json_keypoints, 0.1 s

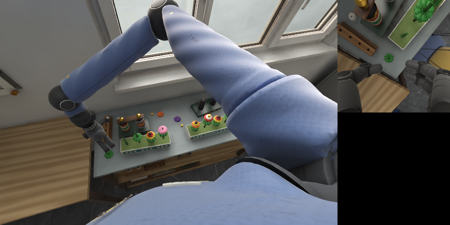R 511 236 932, 0 0 -100, -86 -51 0, 52, tips 0 -38 162, 15 36 163, -15 37 163. Base. Head -15 55. Camera 127 -20 1653, 55 -15 -82, -26 -97 0
{"arm": {"points": [511.5, 236.1, 1052.4, 542.3, 254.7, 932.4, 480.1, 218.0, 932.5], "thumb": [0.0, -38.1, 162.1], "index": [15.2, 36.5, 163.2], "middle": [-15.2, 36.8, 163.2]}, "base": [0.0, 0.0, 0.000], "head": [-0.262, 0.960]}

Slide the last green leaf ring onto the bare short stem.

{"arm": {"points": [502.3, 279.1, 1027.5, 531.7, 299.5, 907.5, 472.1, 259.2, 907.6], "thumb": [0.0, -37.7, 161.4], "middle": [-15.2, 37.2, 163.0]}, "head": [-0.260, 0.959]}
